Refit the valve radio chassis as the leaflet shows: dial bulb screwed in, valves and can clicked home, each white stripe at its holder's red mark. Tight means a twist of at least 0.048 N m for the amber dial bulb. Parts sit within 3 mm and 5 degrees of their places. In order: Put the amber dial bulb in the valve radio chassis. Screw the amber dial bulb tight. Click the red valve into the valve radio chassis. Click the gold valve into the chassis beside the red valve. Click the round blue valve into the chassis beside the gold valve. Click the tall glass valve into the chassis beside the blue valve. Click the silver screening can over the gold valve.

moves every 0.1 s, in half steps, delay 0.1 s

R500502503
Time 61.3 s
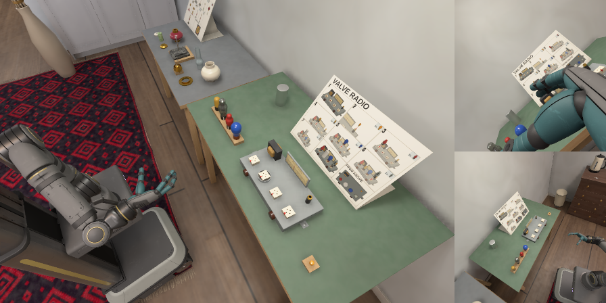C553 R441643341516495599599498484080t513490603i518589604m503590605e357614347

hold
Ri501500500
Rm501500500
Ri502500500m502500500
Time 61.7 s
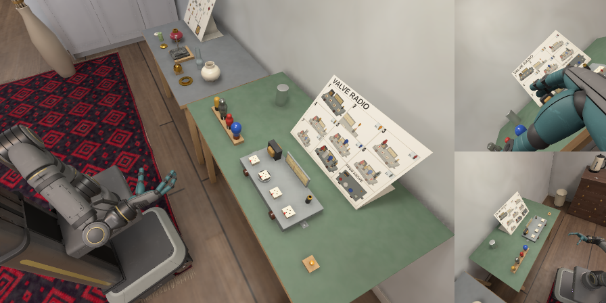C553 R441643341516495599599498484080t513490603i519589604m504590605e357614347

hold
hold
hold
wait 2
R500500503
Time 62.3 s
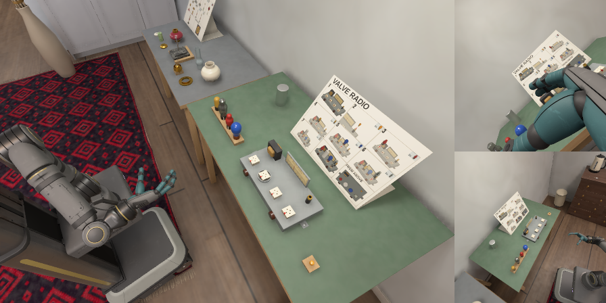C553 R441643341516495599599498484080t513490603i520589604m505590605e357614347

R502492504e497488503
R502480504e499476501
R500466503e499460501
R501454501e496454502
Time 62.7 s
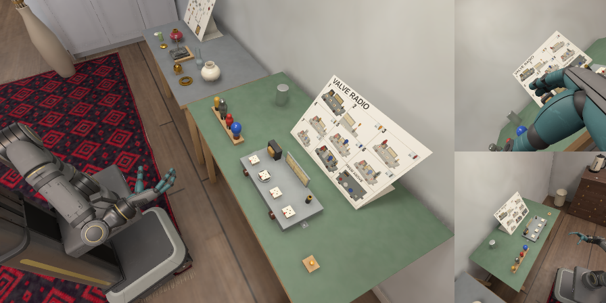C553 R441640341516495599599498484080t513490603i520589604m505590605e357610347

R500442503e493450504
R502440504e492450506
R500444503e493450504
R501452501e497450500
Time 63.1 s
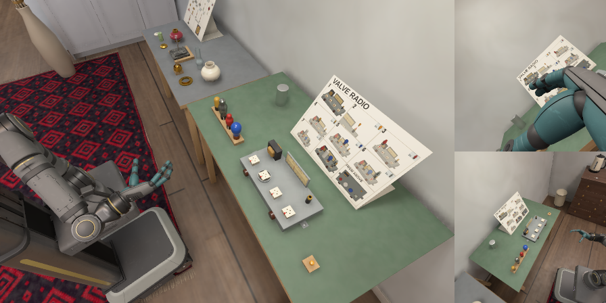C553 R441629341516495599599499484080t513490603i520589604m505590605e356602347

R500454503e497450500
R502454504e499450501
R502454504e499450501
R500452503e499450501
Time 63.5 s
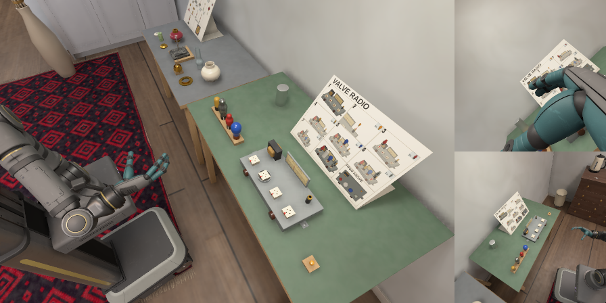C553 R441621341516495599599499484080t513490603i520589604m505590605e356593347

R500452503e497450500
R500450503e496450502
R502454504e499450501
R502452504e499450501
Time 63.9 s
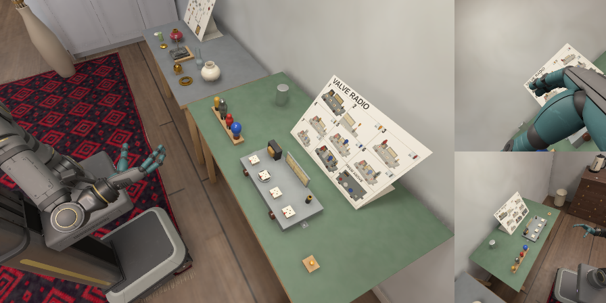C553 R441611341516495599599498484080t513490603i520589604m505590605e356584347

R500454503e499450501
R500454503e497450500
R500454503e499450501
R502452504e499450501
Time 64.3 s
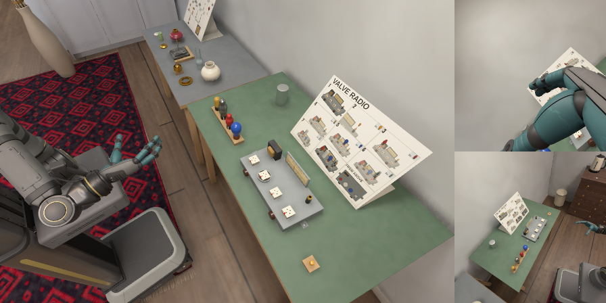C553 R441603341516495599599498484080t513490603i520589604m505590605e356575347

R502454504e499450501
R502460504e501450499
R500472503e503456497
hold
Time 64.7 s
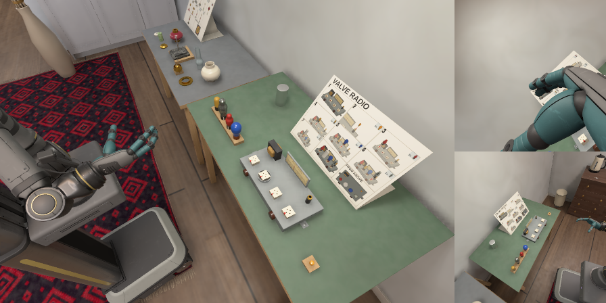C553 R441595341516495599599498484080t513490603i520589604m505590605e357566347

hold
hold
hold
hold
B501499500
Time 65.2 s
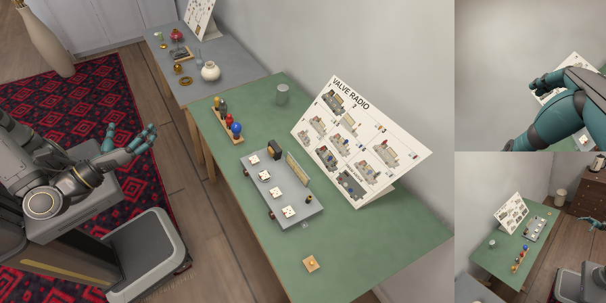C553 R441594341516495599599499484080t513490603i520589604m505590605e357565347

B506495498
B513488495
B521480492
B529473490
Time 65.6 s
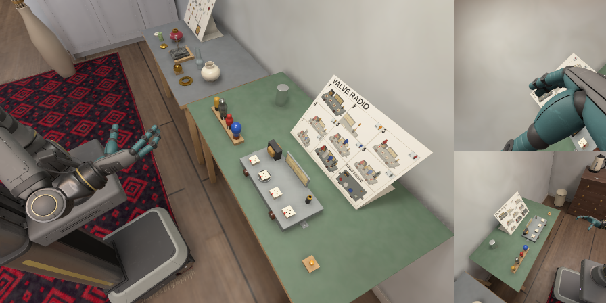C553 R447595337517495598598498483080t513490603i520589604m505590605e363565346

B536467488
B542461487
B546457485
B549453483
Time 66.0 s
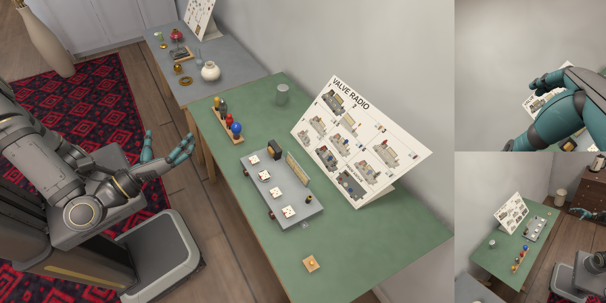C553 R472596331521495598598500479080t513490603i520589604m505590605e384565344

R474490509 B551451482
B552451482
B552452482
B550453483
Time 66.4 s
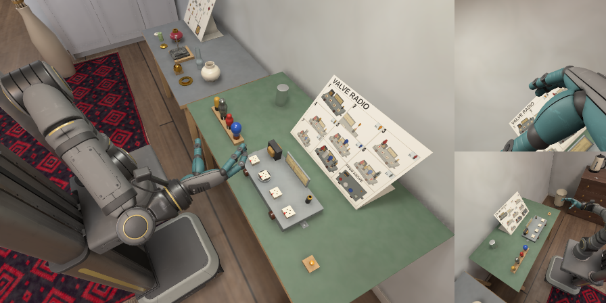C553 R498595321526495596597499474080t513490603i520589604m505590605e412565338

B547456484
B543460486
B538466487
B531472489
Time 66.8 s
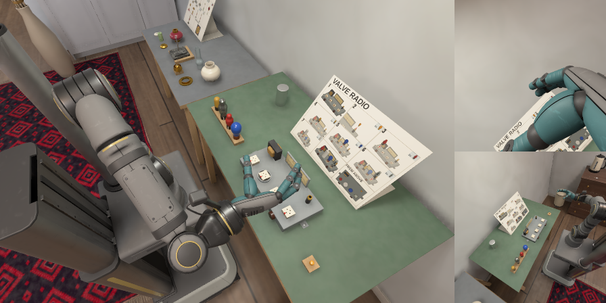C553 R522595311530495595595499470080t513490603i520589604m505590605e436565331

B524478492
B516485495
hold
hold
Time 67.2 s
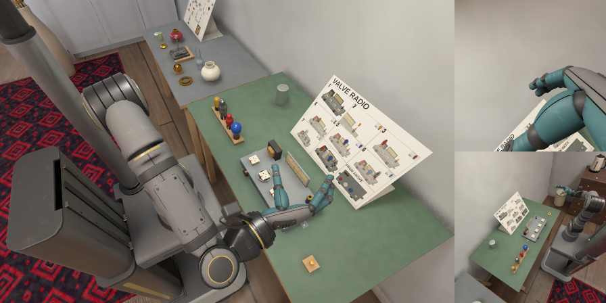C553 R531595306532495595595499468080t513490603i520589604m505590605e446565328

hold
hold
hold
hold
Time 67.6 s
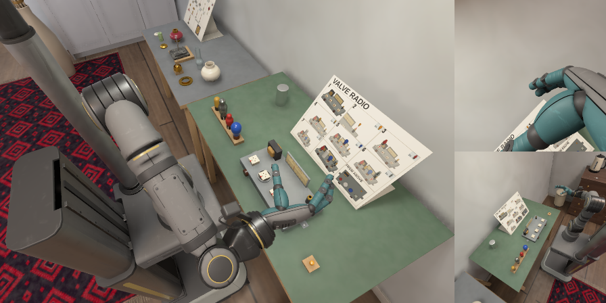C553 R530595307532495595595499468080t513490603i520589604m505590605e446565328

hold
R501516498492498502500t500501500i500496501m500498500
R507532493483498503500t500507501i500490501m500493500
R516552487472496505500t500512501i500486501m500488500
R520566485464496507500t500515501i500488500m500488500
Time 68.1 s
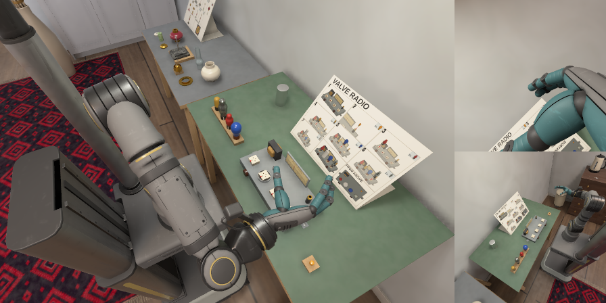C553 R532598306531501595595498469077t513494604i520581606m505585605e448565326

R523574484457494507500t500513500i500489500m500488500
R523578484457494507500t500512500i500489500m500488500
R525578485457494507500t500513500i500489500m500488500
R525580485456494509500t500505500i500495500m500489500
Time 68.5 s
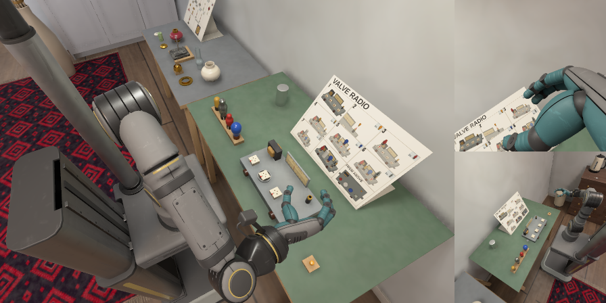C553 R536612303527526593596495474046t513510605i520567606m505570605e455565320

R525580485454494507500t500503500i500496500m500495500
R525580485454494507500t500503500m500496500
R523580487456496509500
R523580487456496509500t500503499i500497499m500497499
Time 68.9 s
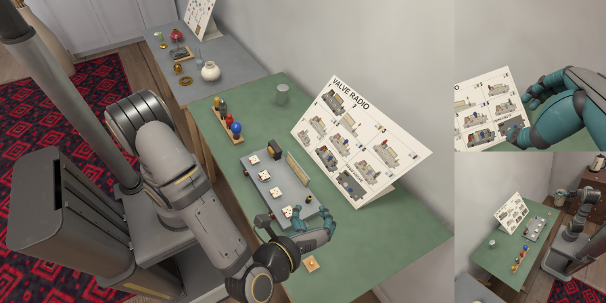C553 R541627299521551583598493480033t513516605i520561606m505561605e460566316

R523580487456496509500t501511498i500494499m500494499
R523580487454494507500t500501500i501500500m500501500
R522580489454494507500i500502501m500502501
R521580487457494507500
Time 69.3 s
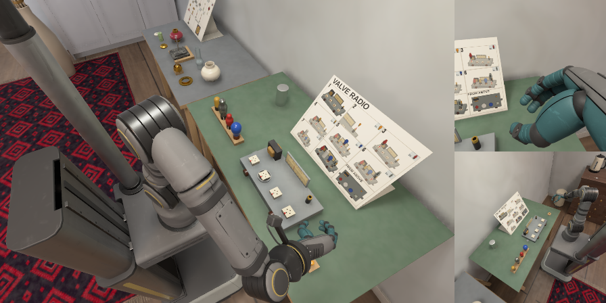C553 R546642296516573567599493485025t513521604i520559605m505559605e465567314

R521582487457494507500i500501500m500501500
R521582487457494507500
R520582489454496507500
R520582489454496507500
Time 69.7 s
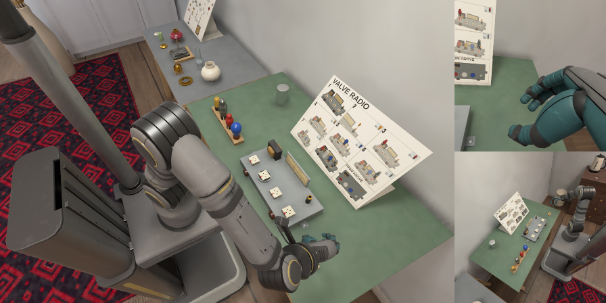C553 R550657293509588546599494491029t513518604i520560605m505561605e471569312

R517584490454496507500
R518586491456494509500
R514584493457494507500
R511580495459494506500
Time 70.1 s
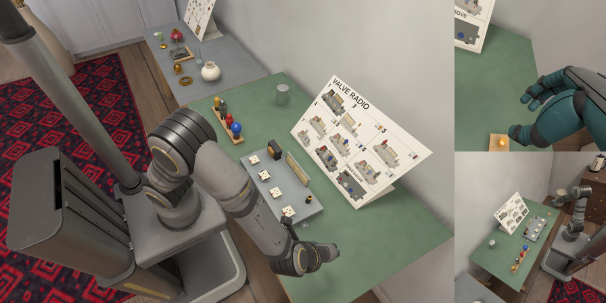C553 R554672290504598521600497495029t513518604i520560605m505561605e478572310

R504568498467496506500
R500552500475498505500
R498530503
R495514504493498500500
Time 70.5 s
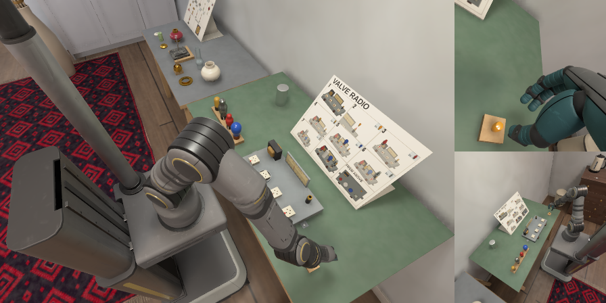C553 R556683289500600502600501498029t513518604i520560605m505561605e483574309

hold
hold
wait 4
R492504504
hold
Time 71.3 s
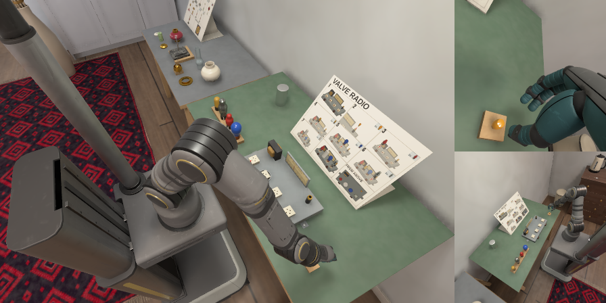C553 R555684289499600500600501498029t513518604i520560605m505561605e483574309

hold
hold
R497520501
R501536498
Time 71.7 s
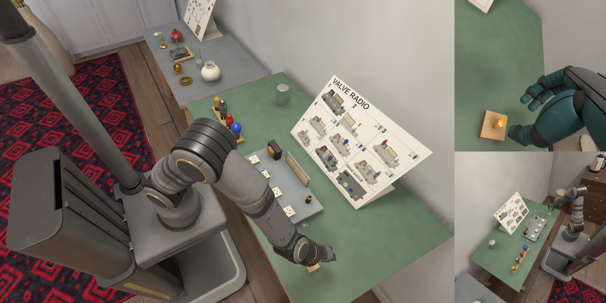C553 R555685289500600500600500498029t513518604i520560605m505561605e484575309

R504552498499502497500e550540476
R504556498
R500554500
R499550502t500503500i500497500m500497500
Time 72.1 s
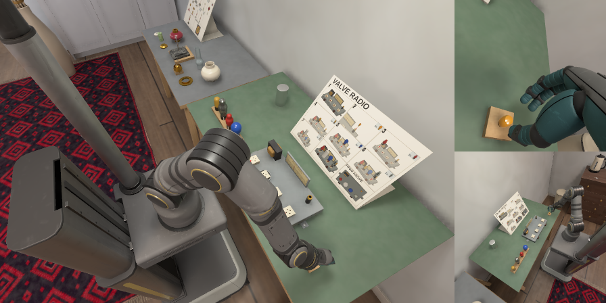C553 R557694288500600500600500497029t513518604i520560605m505561605e491580307

R498542503t500505500i500495500m500495500
R496536502t500505500i500495500
Rt500505500i500494500m500495500
R494512501t500504500i500494500m500495500
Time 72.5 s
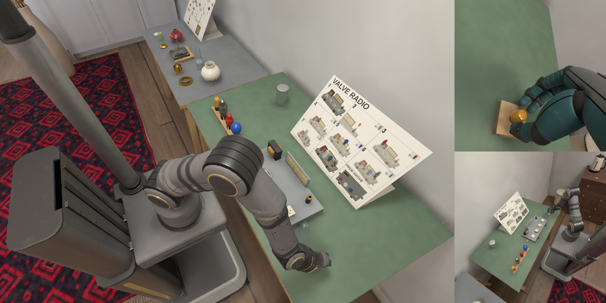C553 R557700288500600500600500498019t513524604i520555605m505555605e496584307

Rt500504500i500494500m500495500
Rt500504500i500494500m500495500
Rt500504500i500494500m500495500
Rt500499500i499499500m500495500
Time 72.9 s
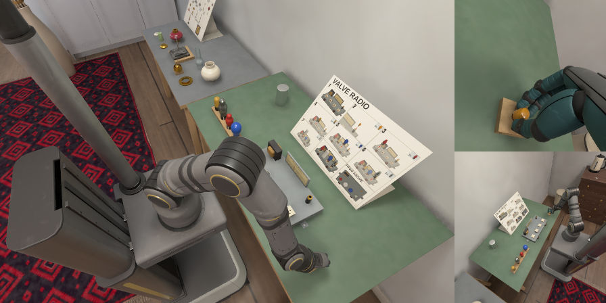C553 R557700288501600500600499497010t513527605i521549606m505549605e496584307

Ri499500499m500495500
hold
R495502504t501509498i499493499m500499499
Rt501515496i499491498m500498498
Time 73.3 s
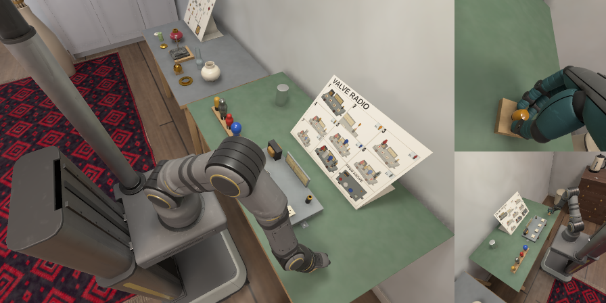C553 R557700288501600500600499497009t513525605i520549606m505546606e496584307

Rt501515496m500497498
Ri498491497m500495497
hold
hold
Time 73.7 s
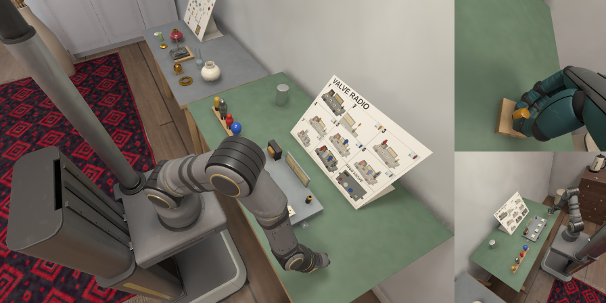C553 R557700288501600500600499497007t512528605i521548606m506547605e496584307

R495486504
R497468505500498500500
R497450515500492500500
R499444526500486500500
